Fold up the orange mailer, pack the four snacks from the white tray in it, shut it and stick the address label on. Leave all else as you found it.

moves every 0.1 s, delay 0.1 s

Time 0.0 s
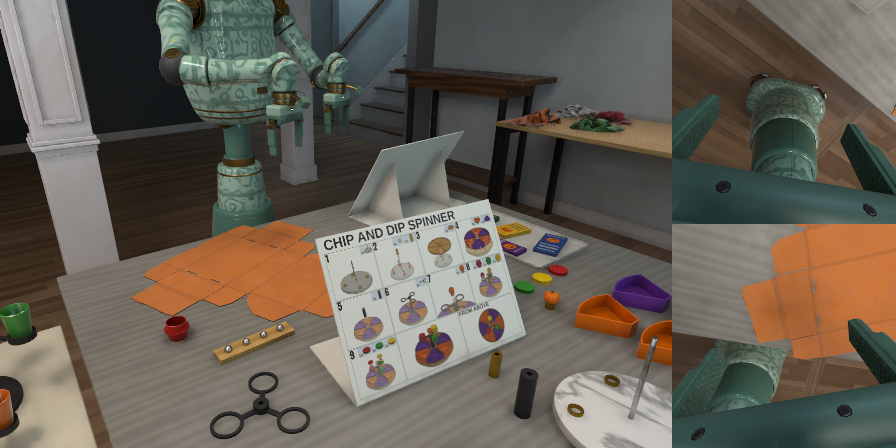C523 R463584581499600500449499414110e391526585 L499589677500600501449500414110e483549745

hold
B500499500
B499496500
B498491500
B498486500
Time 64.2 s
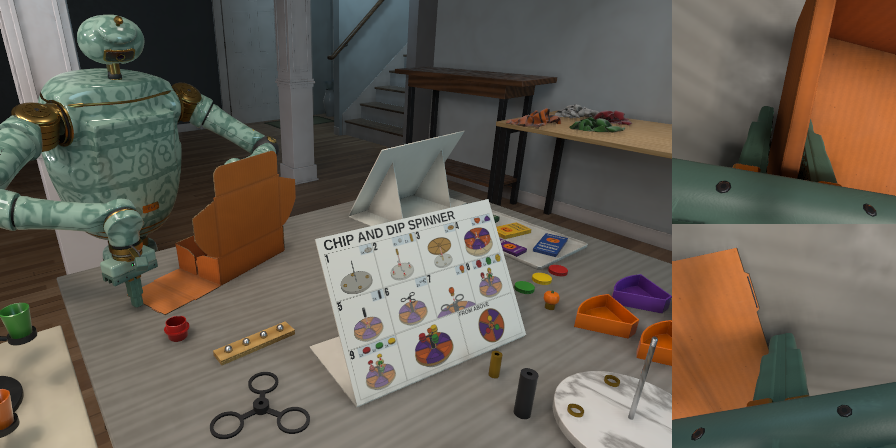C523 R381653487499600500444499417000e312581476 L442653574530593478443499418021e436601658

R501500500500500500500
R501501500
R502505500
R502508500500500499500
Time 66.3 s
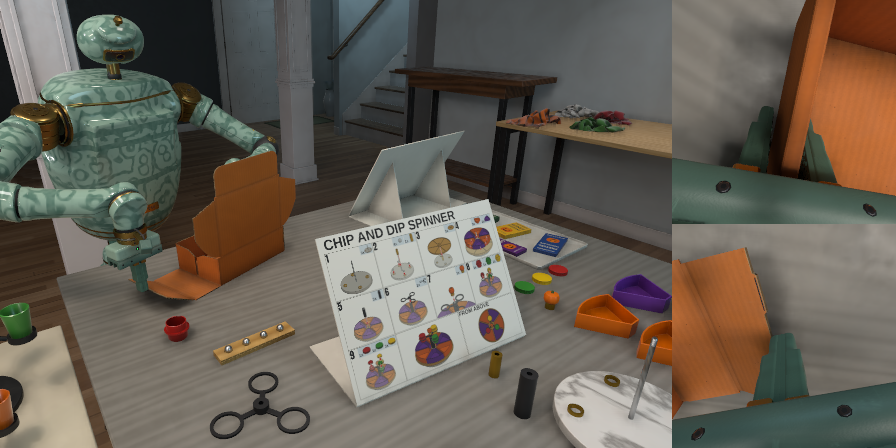C523 R385642492502600503443504418000e314578475 L442653574531593478443499418021e436601658

R525500537517500489500
R520513527514500490500
R510524514509500494500
R503527503503500498500
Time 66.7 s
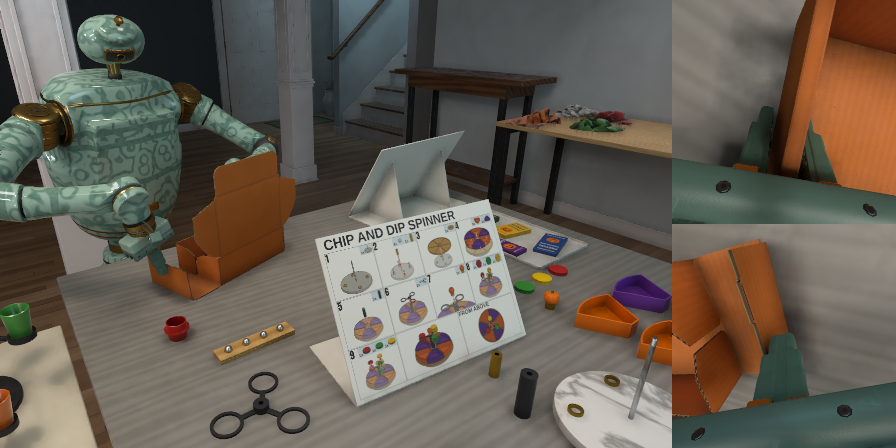C523 R394642505516596524445529421000e315583477 L442653574530593478443499418021e436601658

R502511501
R504489505499500500510
R507476510501500499507
R510473514504500498521
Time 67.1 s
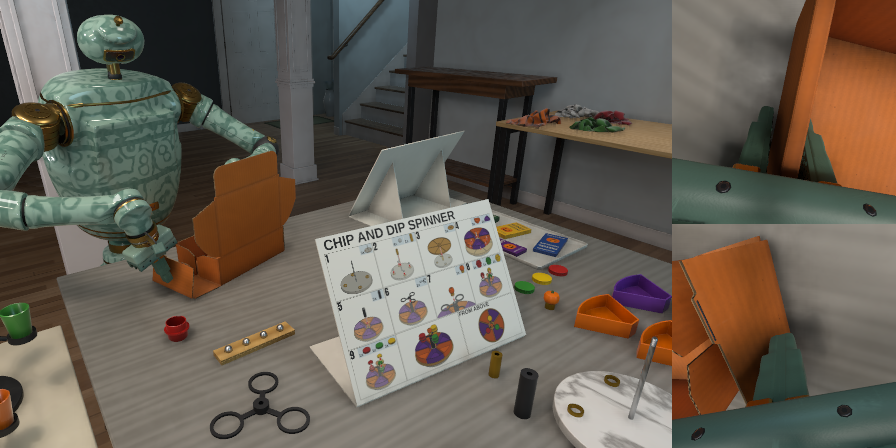C523 R395644506517596524445529421007e316583477 L442653574530593478443499418021e436601658

R512476517507500496500
R514482519509500494534
R514492519510500493500
R513500517509500493527
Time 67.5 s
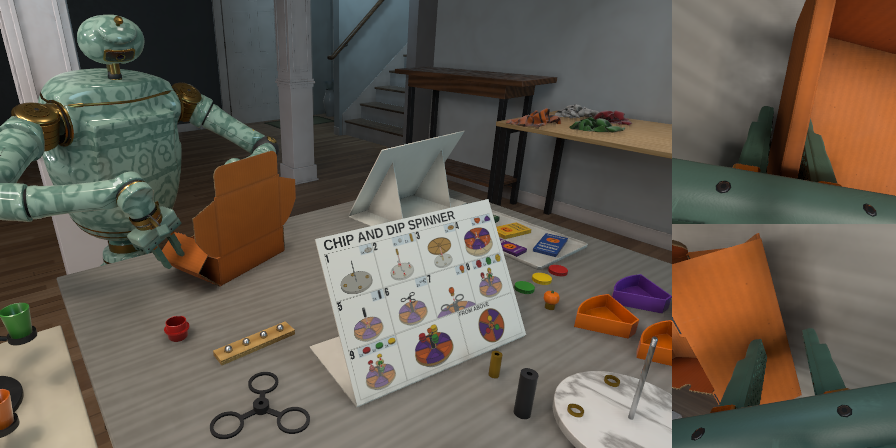C523 R400635513523591534448541425051e317583477 L442653574530593478443499418021e436601658

R512508516508500494500
R512512516507500496500
R511508516505500498500
R510500514502500499474
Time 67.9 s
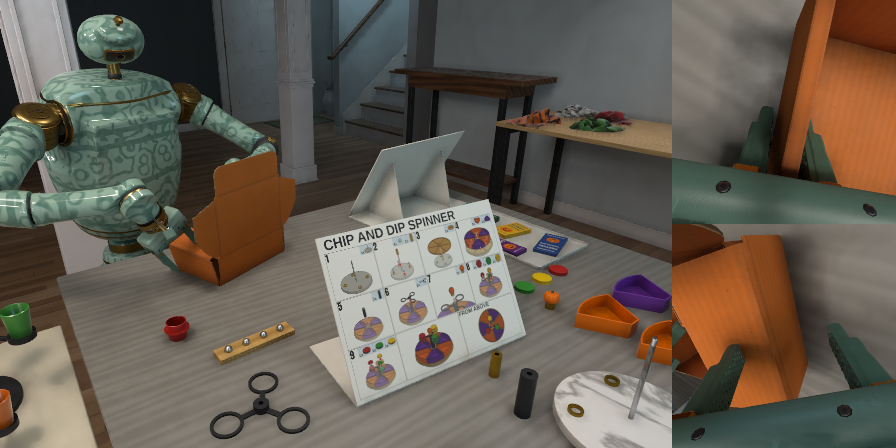C523 R404637520530585543451553430076e318587479 L442653574530593478443499418021e436601658

R510496514
R509496513498499501461
R506500507488500502500
R502504502478501502500
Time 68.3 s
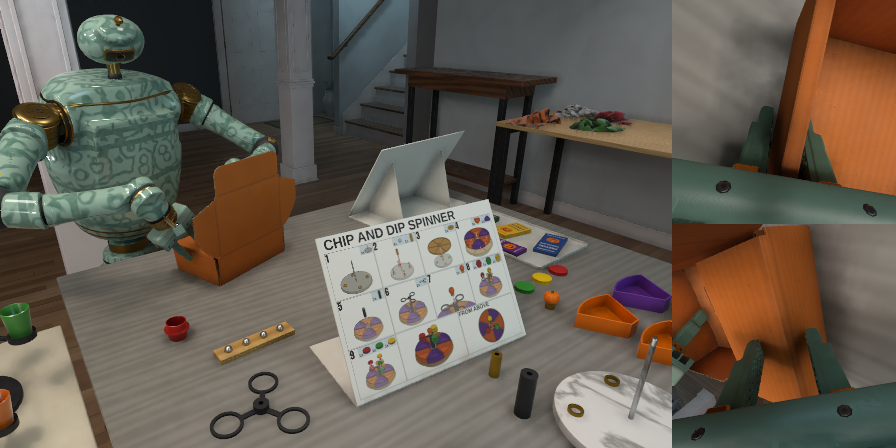C523 R408636525530586542452552429037e324587479 L442653574530593478443499418021e436601658

R501506501473502501500
R502507502472503501500
R502509502472505500500
R502512501474505498500
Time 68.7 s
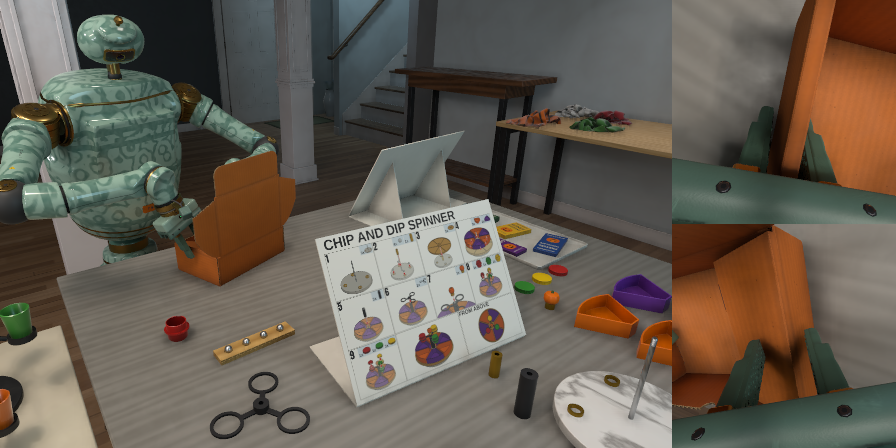C523 R409637526530595506448521417037e335584482 L442653574530593478443499418021e436601658

R502516500481504498500
R502519500488503498500
R502521500493502498497
R502520499495501499500
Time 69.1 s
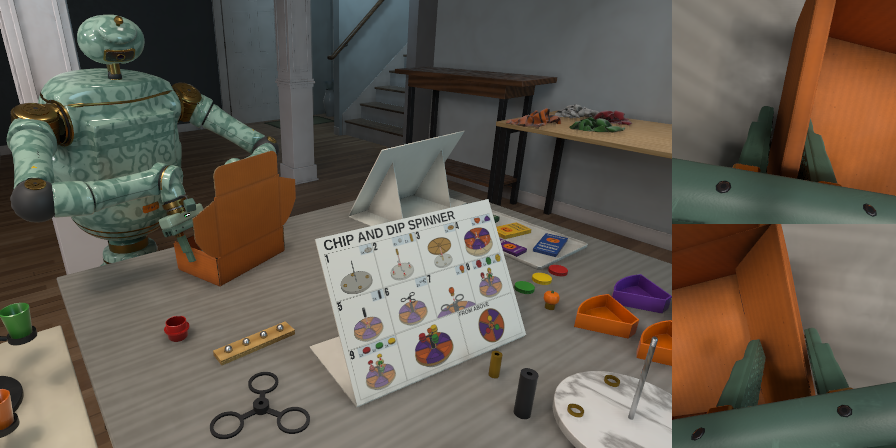C523 R409644527533592481444503417037e341587486 L442653574530593478443499418021e436601658

R503518498
R502516497
R500512496
R498507494500500500490
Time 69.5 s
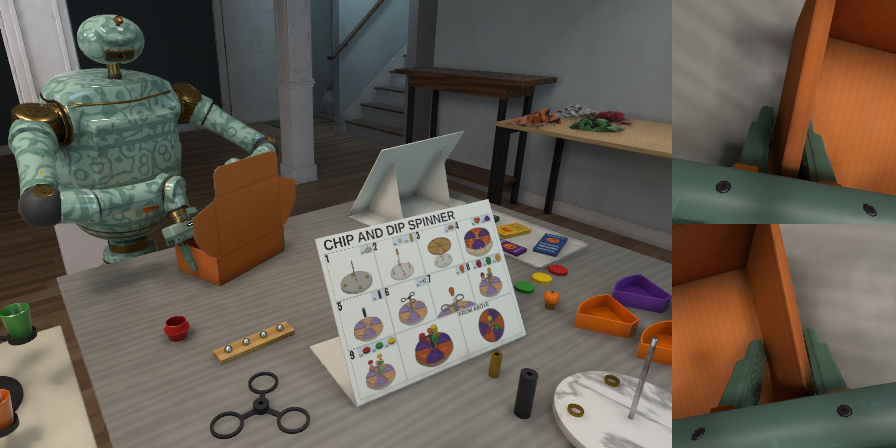C523 R410650526534591477443501418035e341590487 L442653574530593478443499418021e436601658

R497503493500500500485
R497502493
R498502495
hold
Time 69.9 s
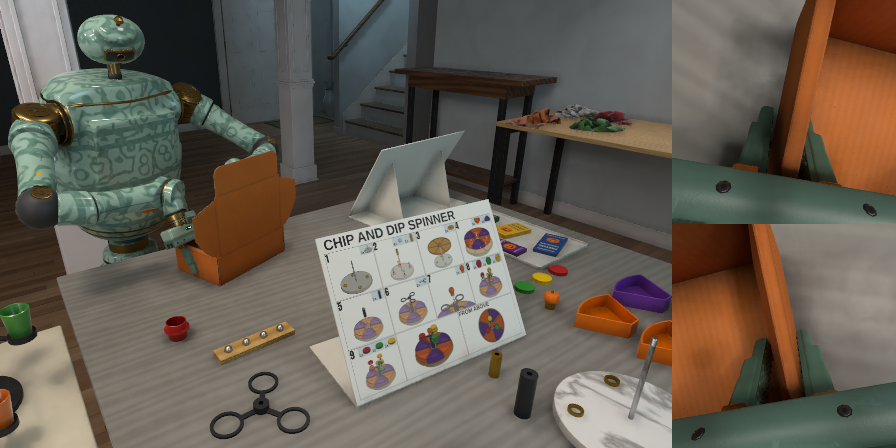C523 R409650525534591478443501418023e339590487 L442653574530593478443499418021e436601658

hold
R499502496499500500497
hold
hold
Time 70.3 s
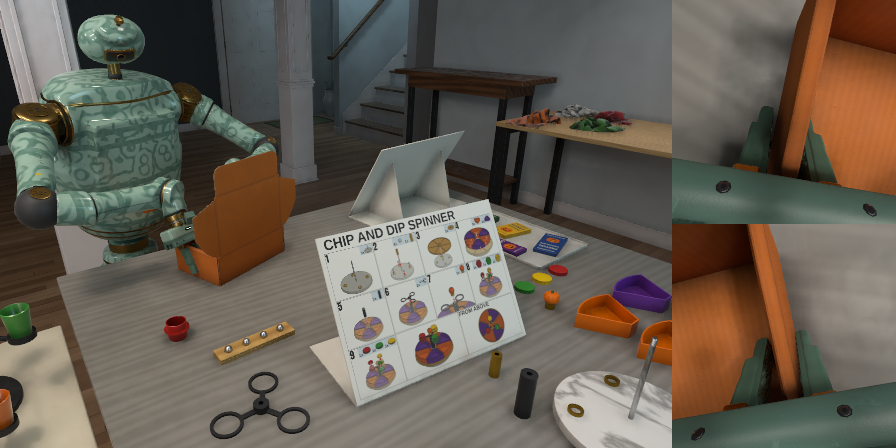C523 R409650525534591478443501418022e339590487 L442653574531593478443499418021e436601658

R499502496500500500490
R499503496500500500479
hold
hold
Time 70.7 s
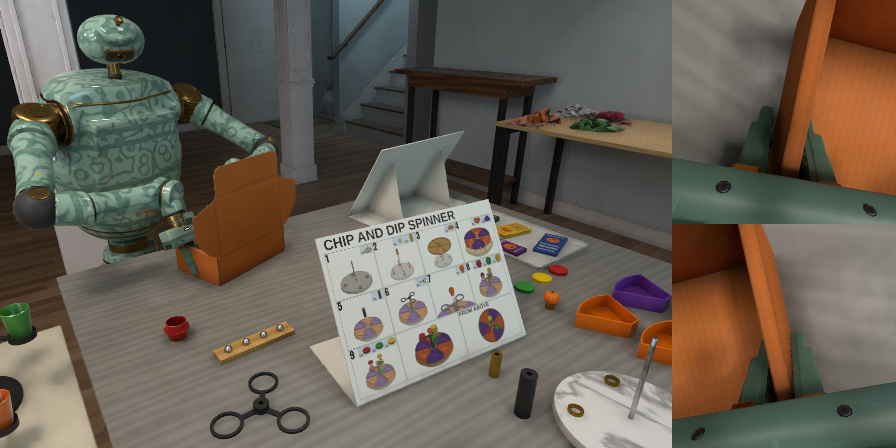C523 R408651524533591477443501418011e338590486 L442653574531593478443499418021e436601658

hold
R502503500500500500500
hold
hold
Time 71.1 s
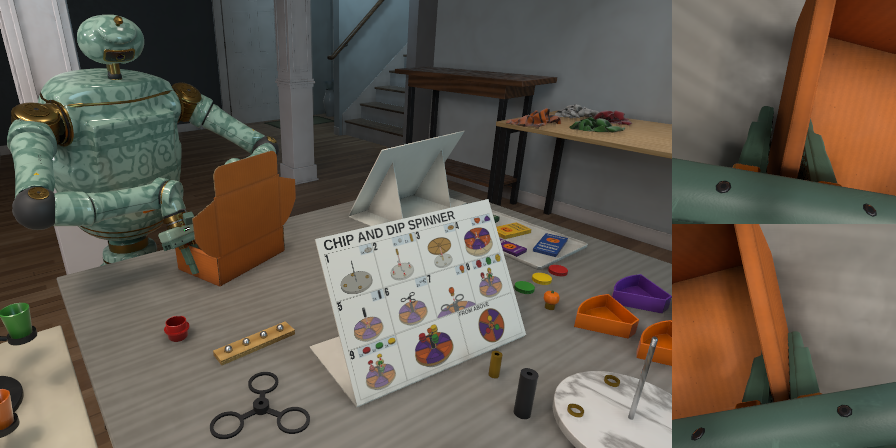C523 R408651524533591477443500418009e339590486 L442653574530593478443499418021e436601658

R502502501501500500506
R502504501
R502507501
R502510501
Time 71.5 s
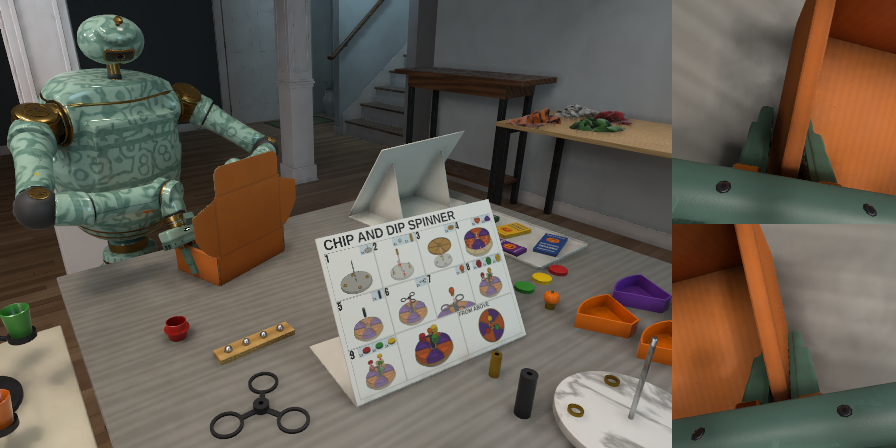C523 R408651524533591477443500418010e339590486 L442653574530593478443499418021e436601658

R502512501
R502513501501499500506
R502514501
R502514501
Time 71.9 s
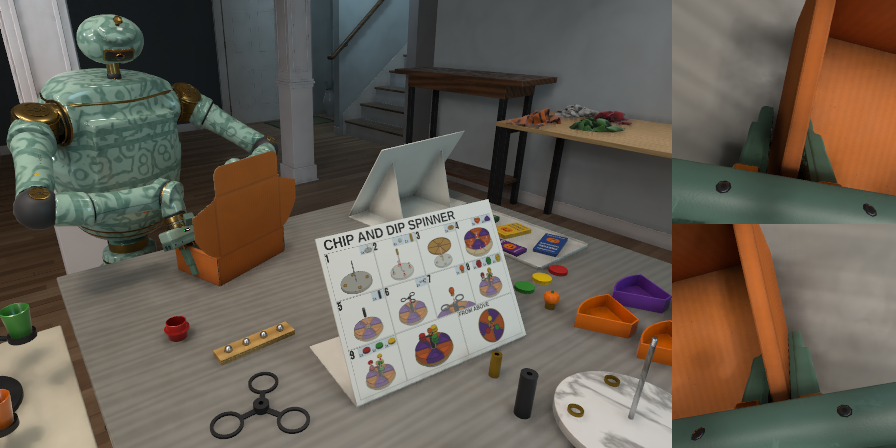C523 R408651524533592476443499418010e339591487 L442653574530593478443499418021e436601658

R503514501
R503514500
R503514500
hold
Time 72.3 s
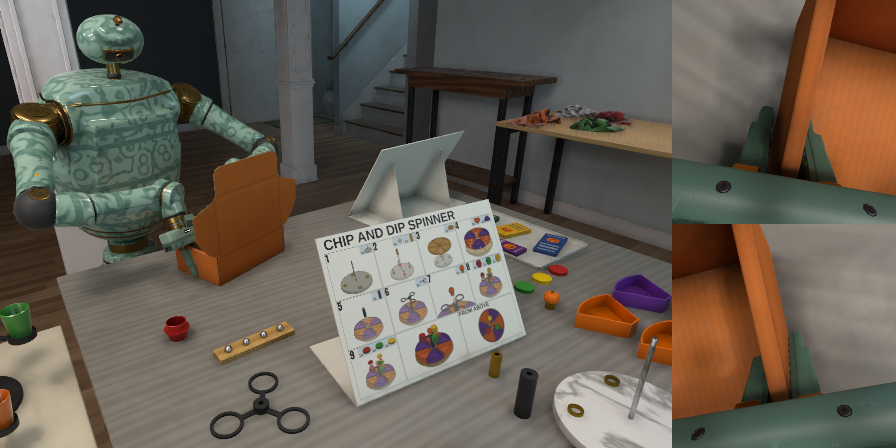C523 R408652524532592477443499418010e339591487 L442653574530593478443499418021e436601658

hold
R503513500500500498510
hold
hold
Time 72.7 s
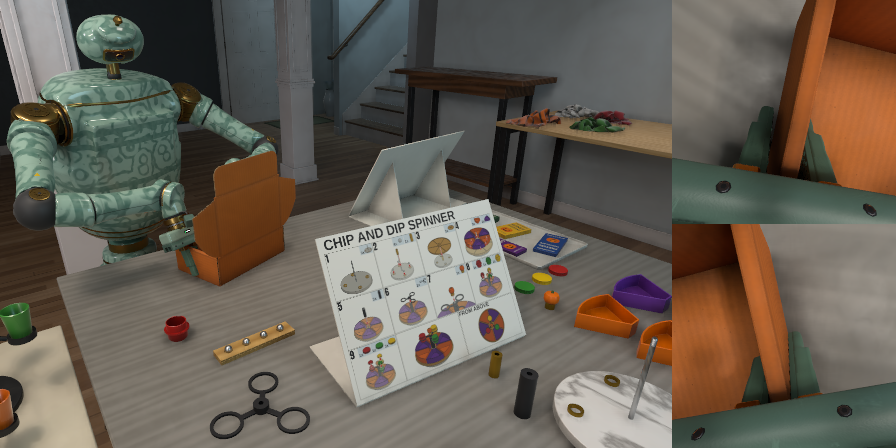C523 R408652524532592478443500418020e339591487 L442653574530593478443499418021e436601658

hold
hold
R502513499
R502514499
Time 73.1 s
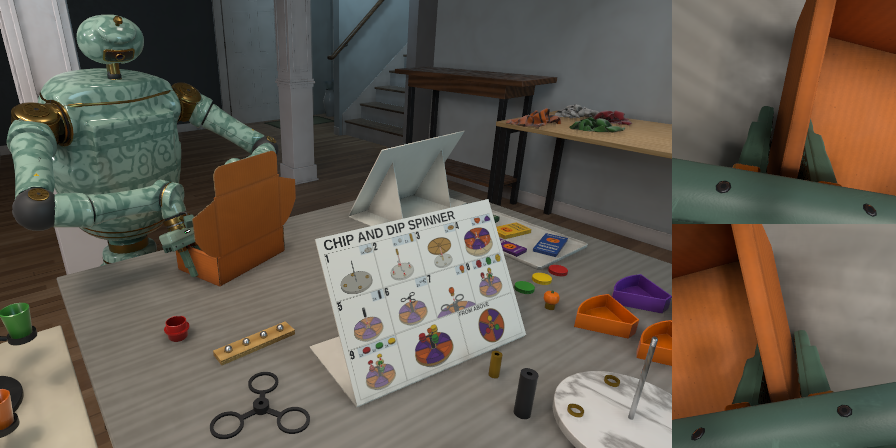C523 R408652524533592479443501418020e338591487 L442653574530593478443499418021e436601658

R502515499
hold
hold
R502516498
hold
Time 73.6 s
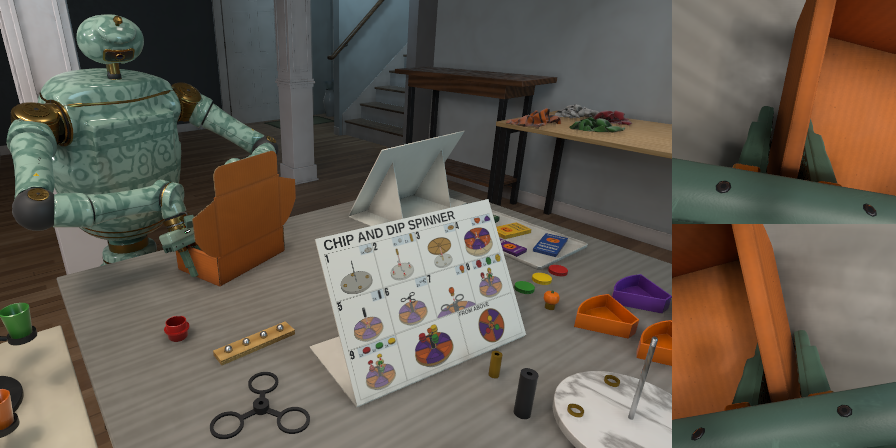C523 R408652524532592480443502418020e338591487 L442653574530593478443499418021e436601658

hold
R503488498497500498503 L503493500
R503461498497500498506 L503472499498499497503
R501438497497501498500 L502452498
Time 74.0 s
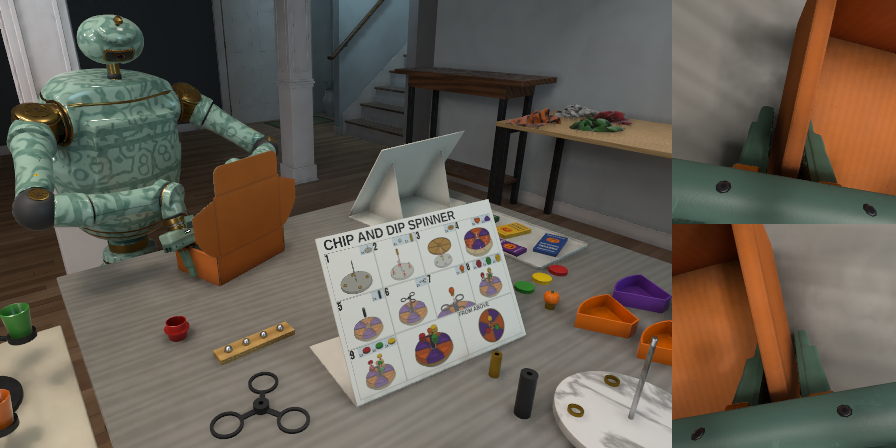C523 R409649524532593479444501417026e339588485 L443651574531593478443500418021e438600658

R489435497499500500517 L498447503499500498513
R471450489503499505500 L498452512502500502500
R454467481506499510517 L498460523505499506520
R443476477507499512500 L495469536507498510500
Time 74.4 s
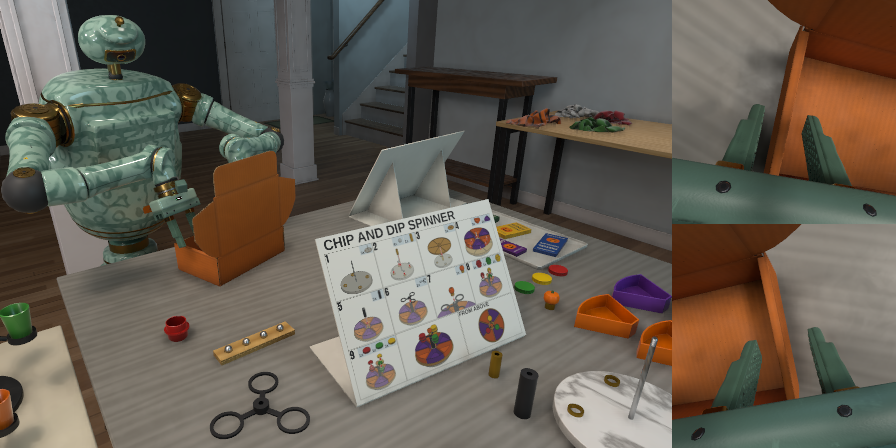C523 R401626521528594481444500417056e332574478 L443630577530593478443499418050e443588660

R439478476507498513517 L492477547508498513519
R438478476507498513500 L492481552509498515500
R439479476508498514518 L492482552510497515520
R439479476508498514500 L492482551510497515500
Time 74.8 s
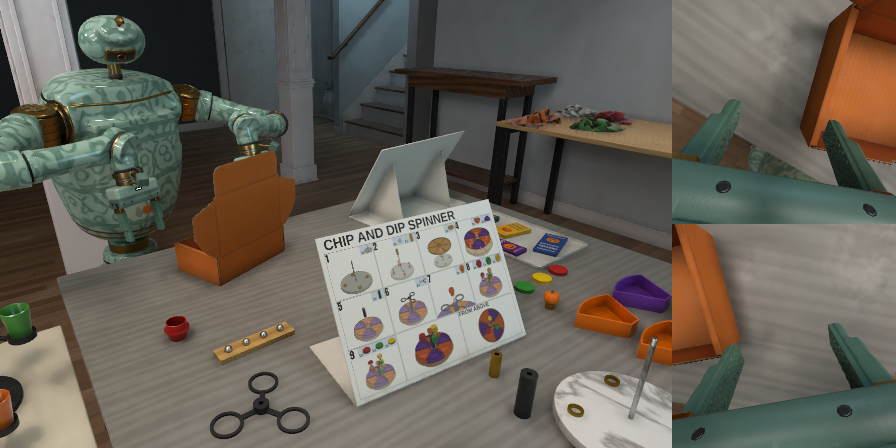C523 R377617511512599491446500416091e308564473 L441620596514598490446499416089e444576674

R442480478507498513500 L492482548509498514500
R462487488505499508500 L494488532506499510500
R485495496502500504500
L500501502
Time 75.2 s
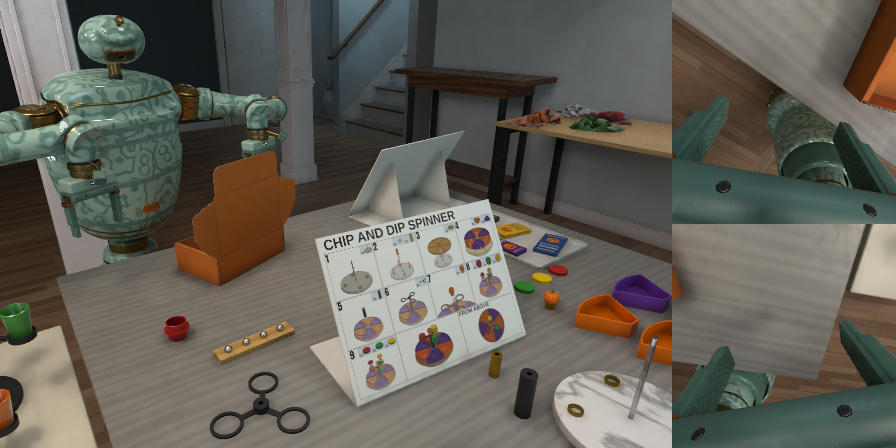C523 R358610504499600500448500415095e292560474 L438614612499600500448499415095e442570684

hold
hold
hold
L499500502
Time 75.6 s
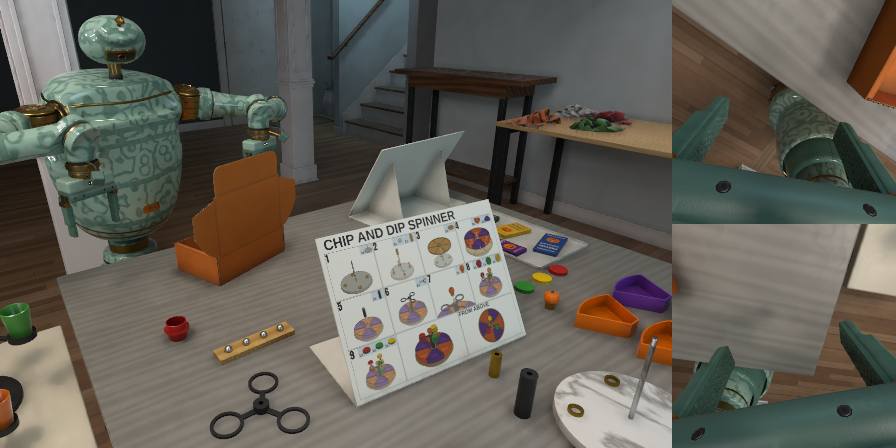C523 R358610503498600500448499415095e292560474 L438614612498600501448500415095e442570683

R498501500 L499500502
hold
hold
L499500501
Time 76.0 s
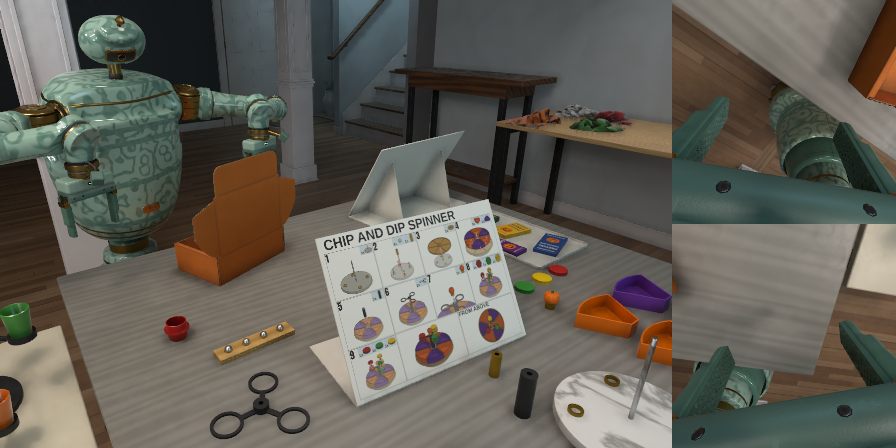C523 R357610503498600500448499415095e292560474 L438614612498600501448500415095e442570684

hold
hold
B500503499
B499508497
R500499502 B498513495
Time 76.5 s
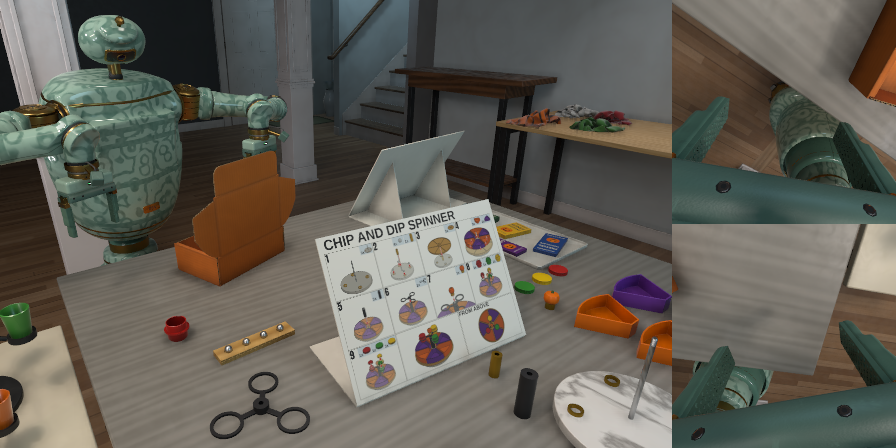C523 R357610504498600500447499415095e292560475 L439614613498600501448500415095e443570685

B498517494
B498521492
B498526491
B497530489
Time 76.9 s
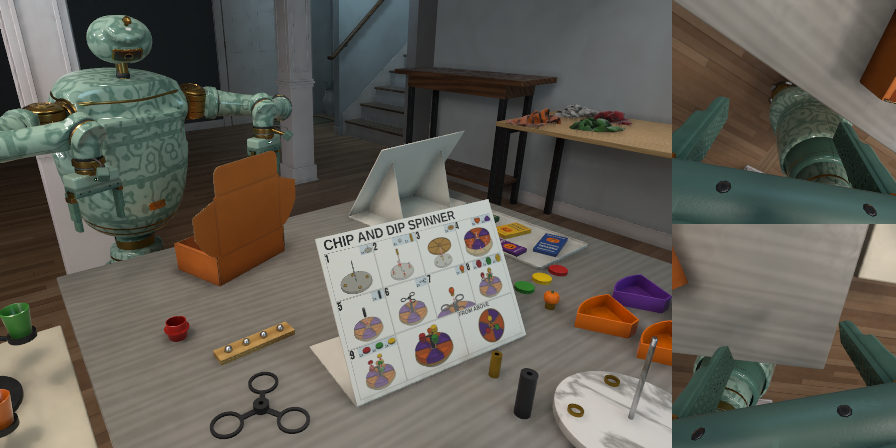C523 R359610512498600500446499416095e293560484 L443614619498600501446500416095e448570690

B496533487
B496537485
B496541484
B496545483
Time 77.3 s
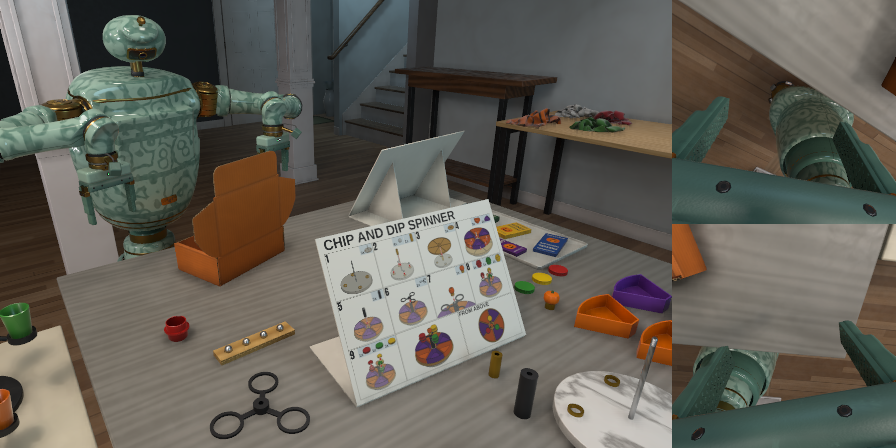C523 R361610524498600500442499419095e294560499 L449614627498600501442500418095e458570698

B495548482
B495550481
B495553480
B495556479
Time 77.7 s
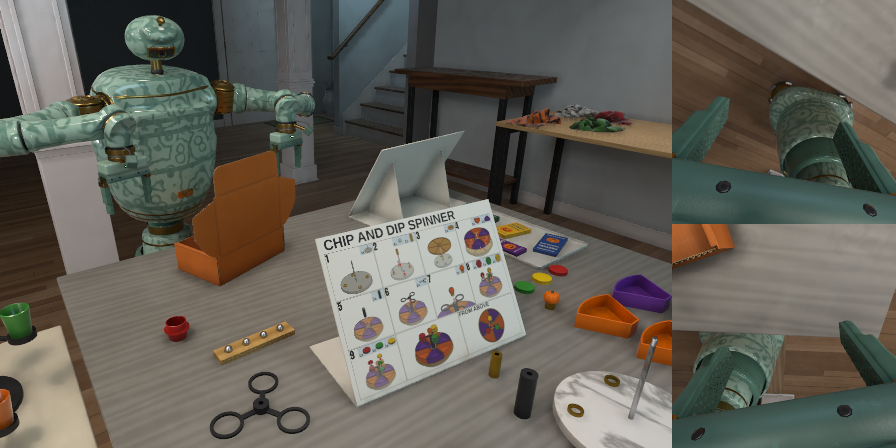C523 R366610541498600501438499422095e298560520 L460614639498600501438500422095e472570709

B494557478
B494559477
B494562477
B494563476
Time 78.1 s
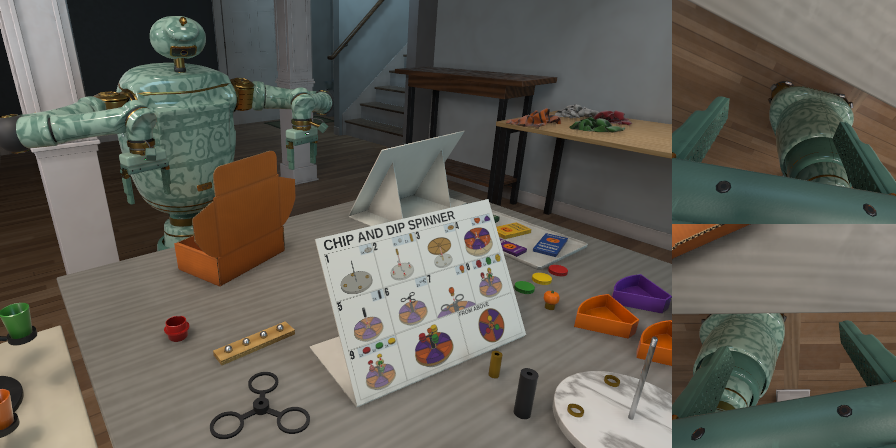C523 R372610560498600501433499426095e303560544 L472614653498600501433500426095e490570722

B494563476
B494564476
B494565476
B494565476
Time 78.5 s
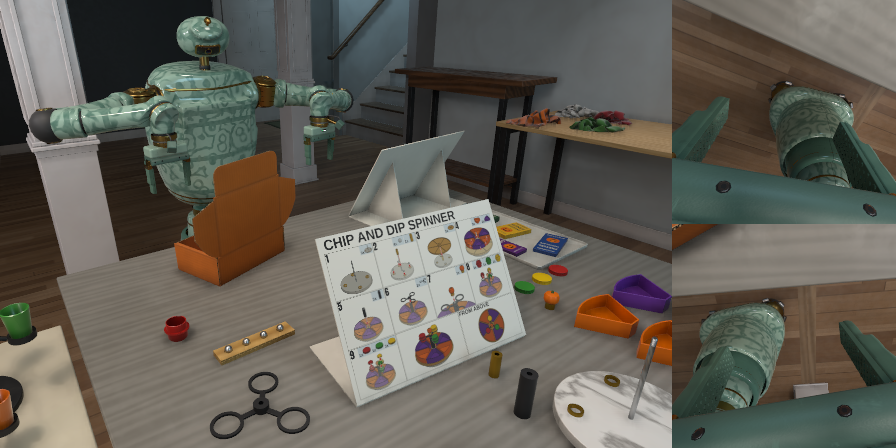C523 R381610581498600501428499431095e310560569 L487614666498600501428500431095e509570734

R500500500 B494564475
B494564475
B495562476
B495561477
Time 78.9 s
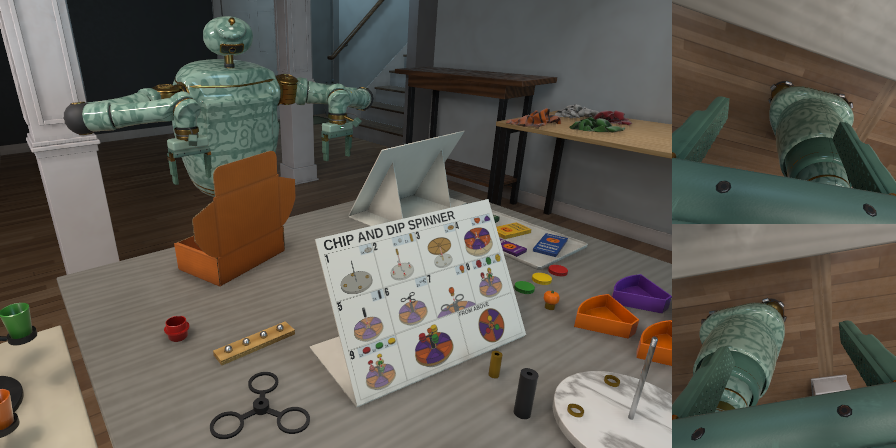C523 R390610601498600501423499437095e320560594 L503614678499600501423500436095e530570744

B494560478
B494559478
B495556479
B495553480
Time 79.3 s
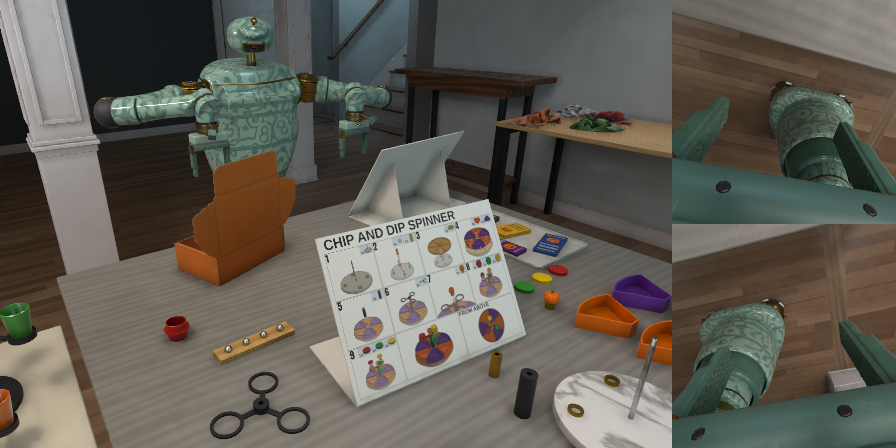C523 R401610619498600501419499442095e330560617 L518614688499600501419500441095e549570752

B495550481
B495547482
B495545483
B496541484
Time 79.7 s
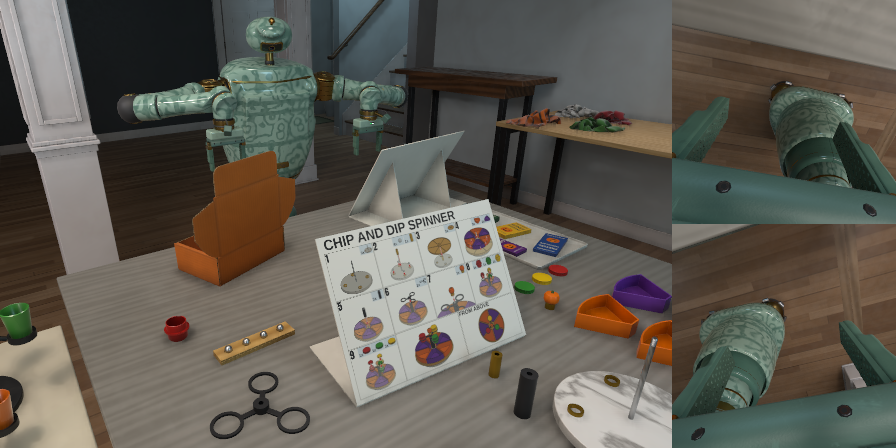C523 R410610633498600501416499446095e339560634 L531615696499600501416500446095e565570758

B497537486
B497533488
B497530489
B497526490
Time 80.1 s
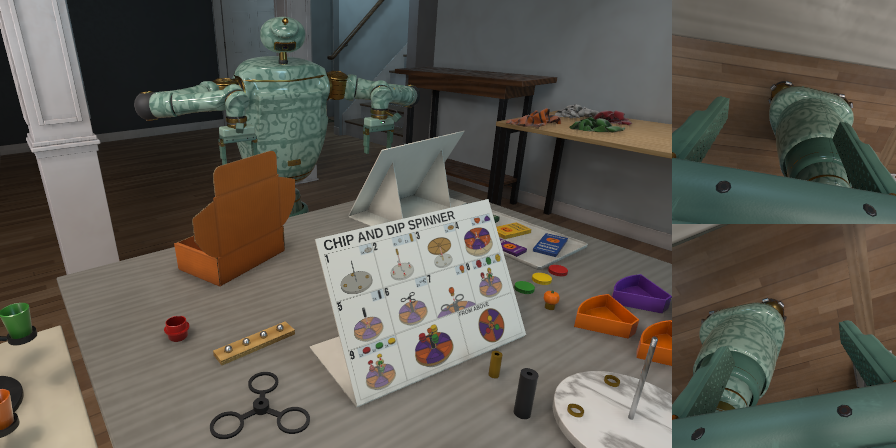C523 R417610642498600501414499449095e346560647 L540615700499600502414500449095e577570761

B497522492
B498517494
B499512495
B499508497
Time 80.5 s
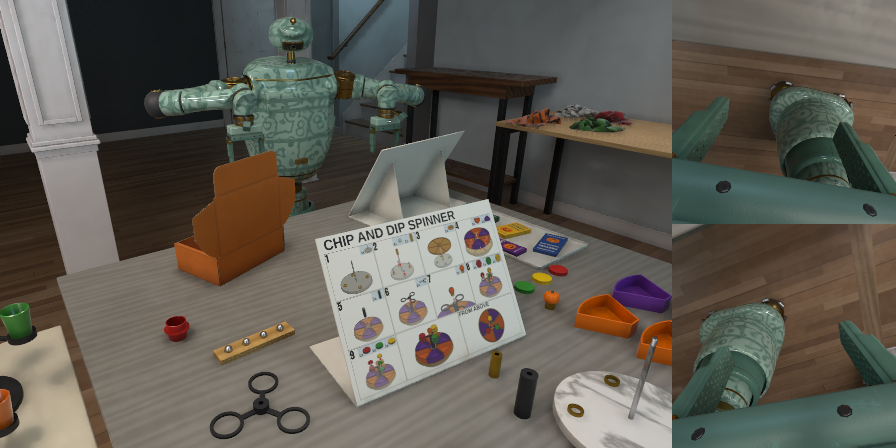C523 R421610647498600501413499451095e350560653 L545615703499600502413500451095e583570763

hold
B500503499
B500505497
B499510495
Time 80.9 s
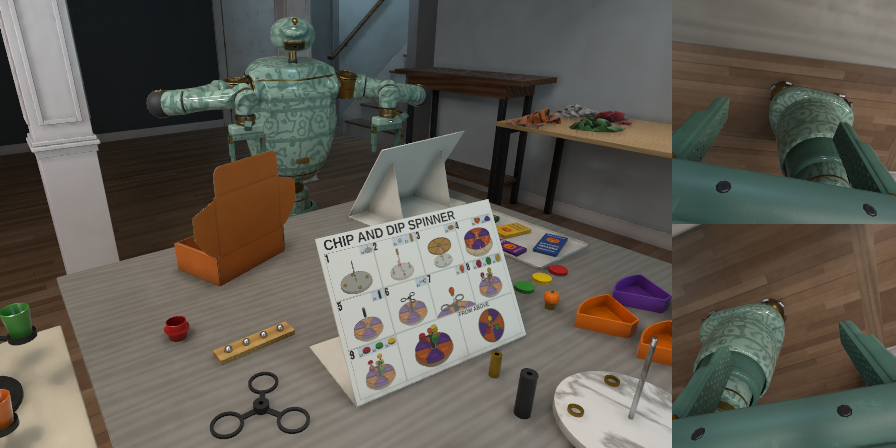C523 R422610648498600501413499452095e351560655 L546614703499600502413500451095e585570763

B498515494
B498519493
B497523491
B497528488
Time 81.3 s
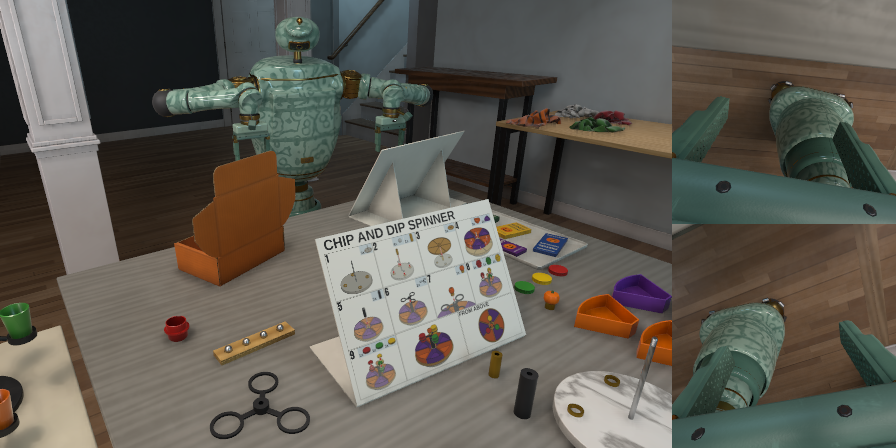C523 R426610653498600501411499453095e355560661 L552615706499600502412500453095e591570765

B497532487
B496536485
B496540484
B496544482
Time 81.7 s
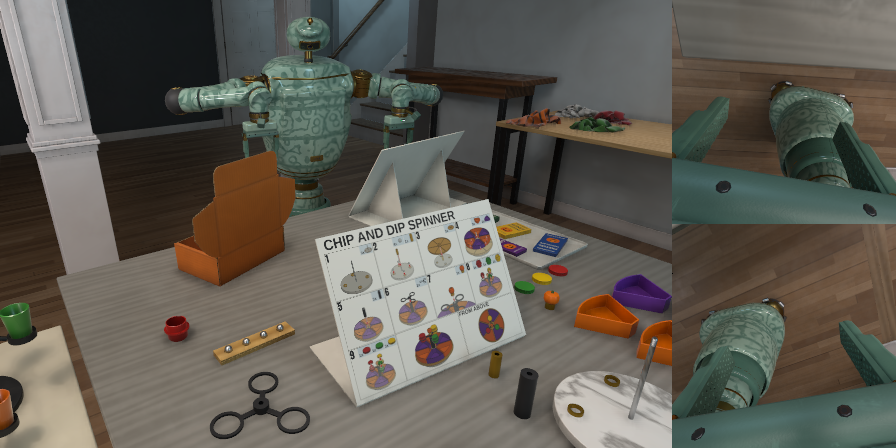C523 R434610663498600502410499457095e363560674 L561614710499600502410500457095e604570767

B495547481
B495549480
B495552479
B495555477
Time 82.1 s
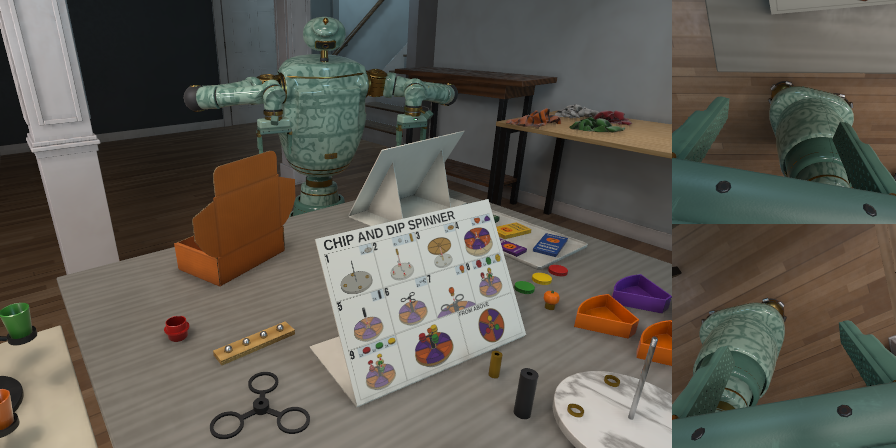C523 R445610675498600502407499463095e376560690 L575614714499600502407500462095e621570769

B495558476
B494560476
B494561476
B494562475
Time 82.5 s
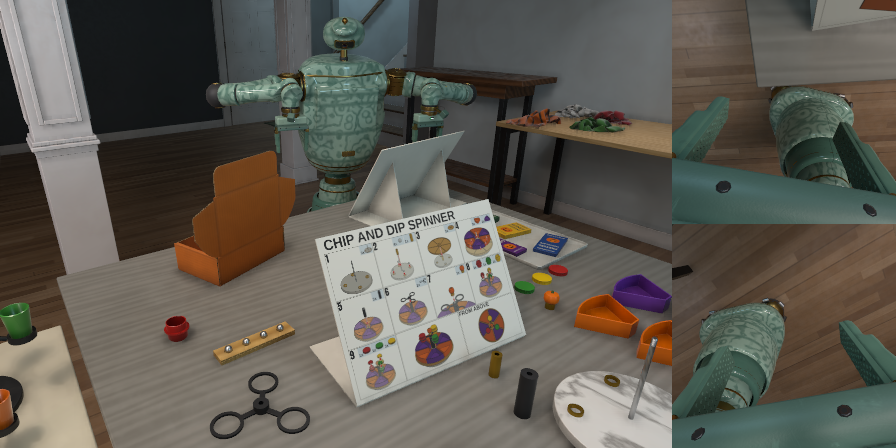C523 R460610689498600502405499469095e392560709 L593615719499600502405500469095e642570771

B494564474
B494564474
B494564474
B494564474
